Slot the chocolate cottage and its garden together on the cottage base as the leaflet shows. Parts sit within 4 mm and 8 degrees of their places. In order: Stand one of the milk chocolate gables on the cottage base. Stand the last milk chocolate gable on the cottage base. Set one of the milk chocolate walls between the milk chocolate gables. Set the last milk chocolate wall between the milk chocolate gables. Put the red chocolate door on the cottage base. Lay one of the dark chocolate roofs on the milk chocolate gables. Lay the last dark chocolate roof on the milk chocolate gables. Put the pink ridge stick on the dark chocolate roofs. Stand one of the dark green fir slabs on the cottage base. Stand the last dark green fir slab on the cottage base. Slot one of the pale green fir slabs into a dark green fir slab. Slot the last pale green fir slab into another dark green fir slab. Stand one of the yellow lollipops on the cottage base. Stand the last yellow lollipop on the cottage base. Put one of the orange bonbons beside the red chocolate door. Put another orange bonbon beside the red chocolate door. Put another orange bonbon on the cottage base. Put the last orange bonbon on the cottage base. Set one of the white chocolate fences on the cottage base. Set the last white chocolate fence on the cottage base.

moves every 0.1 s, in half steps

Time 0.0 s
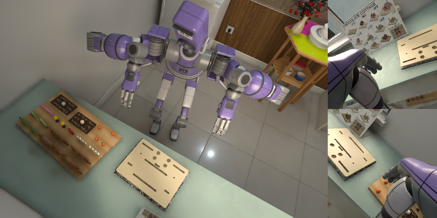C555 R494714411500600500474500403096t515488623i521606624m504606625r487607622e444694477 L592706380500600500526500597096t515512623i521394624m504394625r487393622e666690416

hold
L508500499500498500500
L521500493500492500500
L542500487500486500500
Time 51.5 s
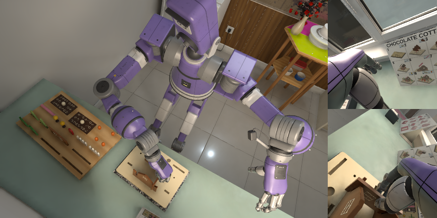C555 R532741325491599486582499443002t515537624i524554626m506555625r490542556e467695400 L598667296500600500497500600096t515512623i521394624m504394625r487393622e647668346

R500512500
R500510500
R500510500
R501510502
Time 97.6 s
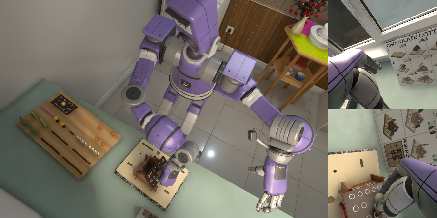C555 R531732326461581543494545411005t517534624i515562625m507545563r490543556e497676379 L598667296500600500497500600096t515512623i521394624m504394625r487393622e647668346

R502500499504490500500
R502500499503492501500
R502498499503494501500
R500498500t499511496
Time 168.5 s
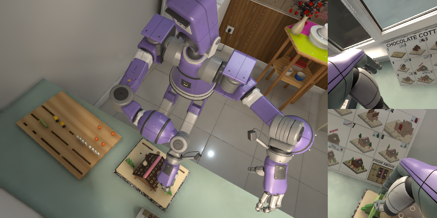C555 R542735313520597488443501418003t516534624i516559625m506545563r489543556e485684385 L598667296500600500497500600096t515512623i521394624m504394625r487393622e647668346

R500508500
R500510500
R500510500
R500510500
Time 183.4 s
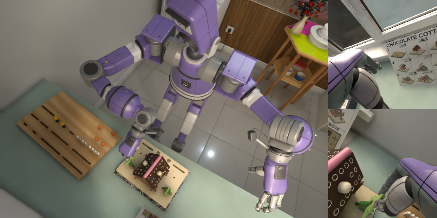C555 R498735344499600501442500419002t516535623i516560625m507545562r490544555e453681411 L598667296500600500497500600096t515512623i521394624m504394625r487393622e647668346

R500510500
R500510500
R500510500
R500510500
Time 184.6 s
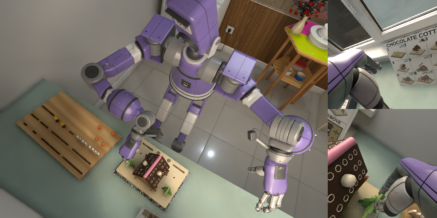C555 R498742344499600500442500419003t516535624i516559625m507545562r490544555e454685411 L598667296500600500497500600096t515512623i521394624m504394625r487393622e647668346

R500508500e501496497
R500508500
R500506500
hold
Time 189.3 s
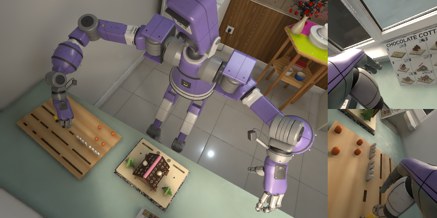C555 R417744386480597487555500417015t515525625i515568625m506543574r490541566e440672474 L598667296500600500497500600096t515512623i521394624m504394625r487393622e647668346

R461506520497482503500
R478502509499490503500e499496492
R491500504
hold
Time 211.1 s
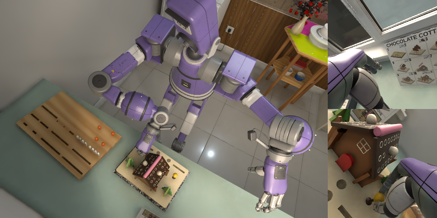C555 R510749358477597510464501407008t516530624i516562625m507545563r490543555e461686403 L598667296500600500497500600096t515512623i521394624m504394625r487393622e647669346

Rt500499500i500501500
Rt500499500
Rt500498500i500501500
Rt500498500i500502500
Rt500497500i500503500
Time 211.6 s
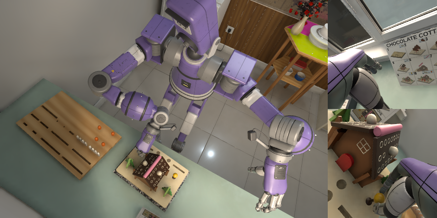C555 R510749358477597510464501407013t516528624i515565625m507545563r490543555e461686403 L598667296500600500497500600096t515512623i521394624m504394625r487393622e647669346

Rt500498500i500502500r500500501
Rm500499505r500498505
R501492502i500501500m500498507r500499505
R501484502m500498508r500499505
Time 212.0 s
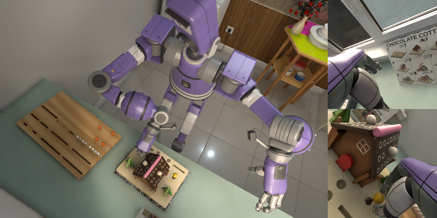C555 R510748358477597510464501407014t516526624i515568625m507543569r490542560e461686403 L598667296500600500497500600096t515512623i521394624m504394625r487393622e647669346

R500480500m499500505r500499505
R499482498m499501504r500499504
Rm500500502r500499503
R500496500m500500502r500499502
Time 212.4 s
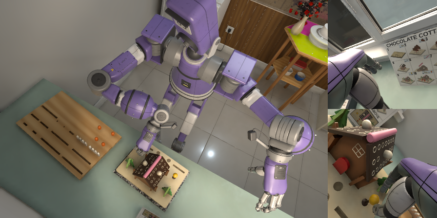C555 R510745358477597510464501407014t516526624i515568625m506543573r490541565e460685403 L598667296500600500497500600096t515512623i521394624m504394625r487393622e647669346

hold
Rt499500500
Rt499502500i499498500
R496496502501496502500t500502500i500498500
R490490502501490502500t501506499i501493499m500500499r500500498
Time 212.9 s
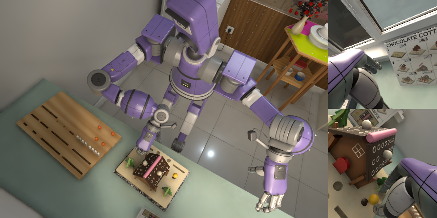C555 R510744358476597510465501406013t515527624i515567625m506543574r490540566e460684403 L598667296500600500497500600096t515512623i521394624m504394625r487393622e647669346

R481490506502484504500t501500500i500499500m500501500r500501500
R473494507502478506500t500504499i500495499
R464496508503472507500t499499500i499501500m500500501r500500501
R461498510501466508500t500502500i500497500e462470544
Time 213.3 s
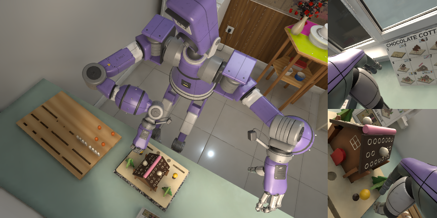C555 R504743359471595507481501402007t515531623i516563625m506544574r490541566e454680409 L598667296500600500497500600096t515512623i521394624m504394625r487393622e647669346

R461500512499466509500t500498501i500502501
R460502512499466509500
R457504511501466508500
R459506510501466508500
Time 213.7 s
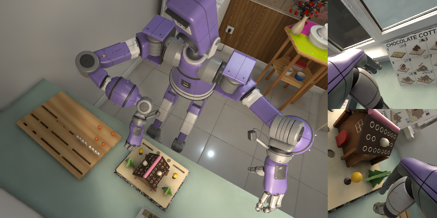C555 R495743361463593498506500400010t515529624i516564626m506543574r490540566e446675420 L598667296500600500497500600096t515512623i521394624m504394625r487393622e647669346

R457506511499466509500
R459504510497466510500e476480562
R458506513497466508500e479480565
R460506512497466508500
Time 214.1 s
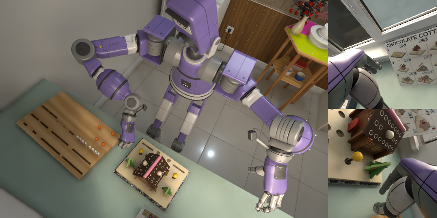C555 R486744363459590487532500405010t515529624i516564626m506543574r490540566e441671434 L598667296500600500497500600096t515512623i521394624m504394625r487393622e647669346

R458508513497466508500
R457506511497466508500
R457508511496466506500
R455508512494466507500e495498567
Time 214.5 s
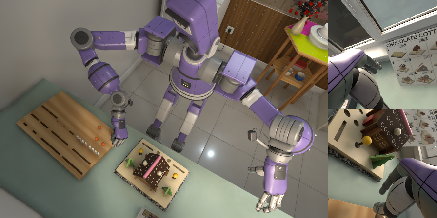C555 R476746365459587473556501417010t515529624i516564626m506543574r490540566e438668448 L598667296500600500497500600096t515512623i521394624m504394625r487393622e647669346

R456510514494466507500e499504561
R458512513494466507500e500500552
R461514512493470505500e501494534
R467514509495474504500e500490522
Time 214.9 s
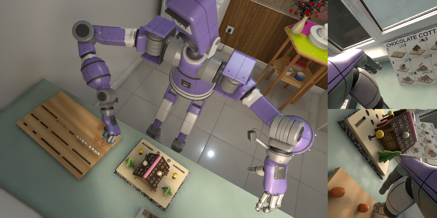C555 R467748367463583459574500433010t515529624i516564626m506543574r490540566e438668459 L598667296500600500497500600096t515512623i521394624m504394625r487393622e647669346

R476514505497480503500e500494506
R484514502496488502500
R492510501
hold
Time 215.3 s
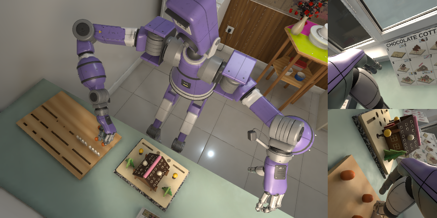C555 R463751368466582453581500441010t515529624i516564626m506543574r490540566e438668460 L598667296500600500497500600096t515512623i521394624m504394625r487393622e647669346

hold
R500510500
R501522502503500501500
R501526502
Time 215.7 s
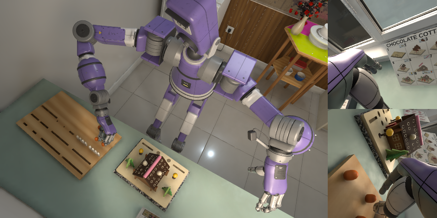C555 R464753368466582454581500441010t515529624i516564626m506543574r490540566e438669459 L598667296500600500497500600096t515512623i521394624m504394625r487393622e647669346

R500524500
R502514499
R502504499
R500500500
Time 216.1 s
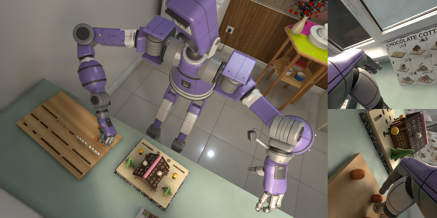C555 R464756368466582454581501441010t515529624i516564626m506543574r490540566e438672459 L598667296500600500497500600096t515512623i521394624m504394625r487393622e647669346

Rt500503500i500496500
Rt500505500i500494500
Rt500505500i500493500
Rt500505500i501493500
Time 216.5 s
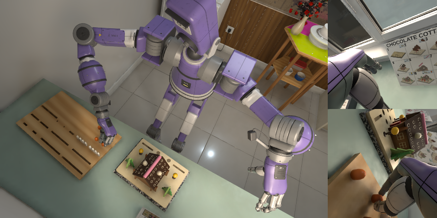C555 R464756368466582454581501441004t515532625i515560626m506543574r490540566e438672459 L598667296500600500497500600096t515512623i521394624m504394625r487393622e647669346

Rt500503499i501495498
Rt501508497i502491496m500500498r500500498
Rt501513496i502488495m500500497r500500497
Rt502514496i502488496m500500497r500500497
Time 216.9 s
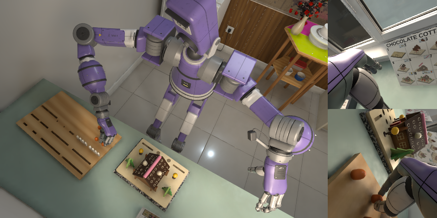C555 R464756368466582454581501441003t515533624i516558625m506543572r490540564e438672459 L598667296500600500497500600096t515512623i521394624m504394625r487393622e647669346

Rt501514496m500500497r500500497
R500496500m500500497r500500497
R500490500m500500497r500500497
R500488500
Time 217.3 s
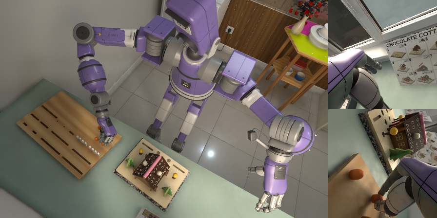C555 R464755368466582454581501441003t515533624i517559626m506544568r490540560e438671459 L598667296500600500497500600096t515512623i521394624m504394625r487393622e647669346

R500490500i501487495m500500497r500501497
hold
Rt502513496m500500497r500501498
hold
Rm500501497r500501499
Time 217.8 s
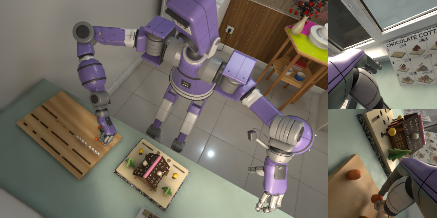C555 R464754368466582454581501441003t515533624i516558625m506544565r490542557e438670459 L598667296500600500497500600096t515512623i521394624m504394625r487393622e647669346

R502498499
R507488495500498500500
R514474488
R528462473500496500500
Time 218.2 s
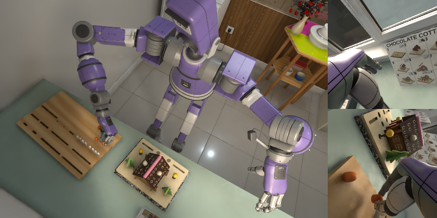C555 R465751367466582454581501442003t515533624i516558625m506545563r490542556e438668458 L598667296500600500497500600096t515512623i521394624m504394625r487393622e647669346

R543452458500494500500
R557446449500494500500
R565444443500492500500
R569444441500492500500
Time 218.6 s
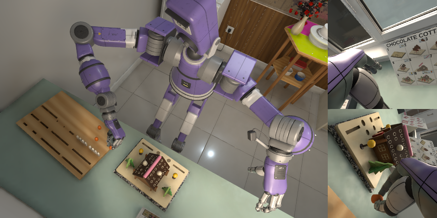C555 R477740356468582452584501446003t515533624i516558625m506545563r490542556e438663446 L598667296500600500497500600096t515512623i521394624m504394625r487393622e647669346

R572444444499492498500e516464424
R578446453499490498500
R581446460500490500500
R586448471500492500500
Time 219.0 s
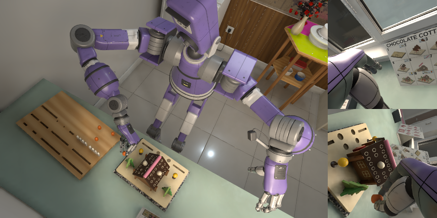C555 R494728346472582450587501452003t515533624i516558625m506545563r490542556e442655431 L598667296500600500497500600096t515512623i521394624m504394625r487393622e647668346

R589444479499492498500
R590446487499492498500
R593450494500492500500e534468445 Le499500498
R598456501498492501500e537470444
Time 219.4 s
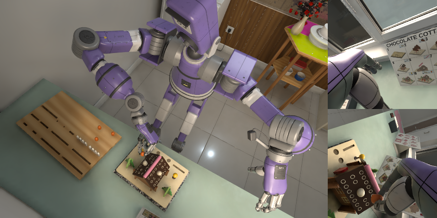C555 R514717343475582449590500457003t515533624i516558625m507545563r490542556e449648419 L598667296500600500497500600096t515512623i521394624m504394625r487393622e647668346

R600470506500492500500 Le500504500
R591504506499492498500
R580548506499492498500
R560576504
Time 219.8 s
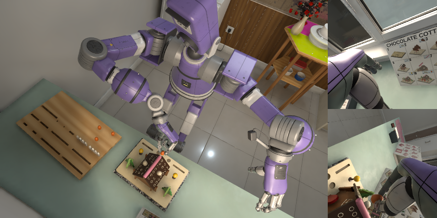C555 R534718344479582447592500462003t515533624i516558625m506545563r490542556e457651405 L598667296500600500497500600096t515512623i521394624m504394625r487393622e647669346

R540594503500496500500
R525604503
R513600501e513588488
R507592501e511576495
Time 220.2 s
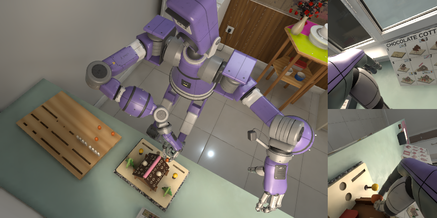C555 R541739344479582447593500463003t515533624i516558625m506545563r490542556e461671399 L598667296500600500497500600096t515512623i521394624m504394625r487393622e647669346

R503578503e508564503
R501560502e504546505
R501544502e504534505
R500522500e502520504
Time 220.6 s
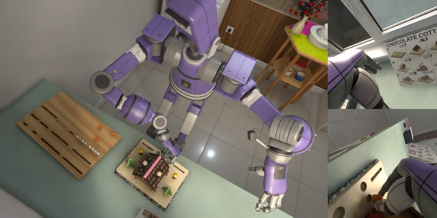C555 R541753345479582447593500463003t515533624i516558625m506545563r490542556e463682399 L598667296500600500497500600096t515512623i521394624m504394625r487393622e647669346

hold
hold
hold
R500500500499498498500
R498502501500498496500
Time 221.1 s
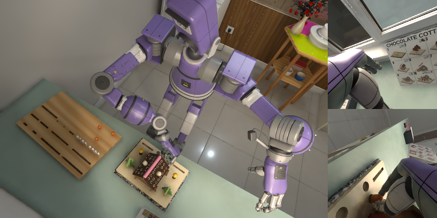C555 R541753345480582447593499464003t515533624i516558625m506545563r490542556e463683400 L598667296500600500497500600096t515512623i521394624m504394625r487393622e647669346

R496504502502500495500
R498508501
R500510500
R500510500
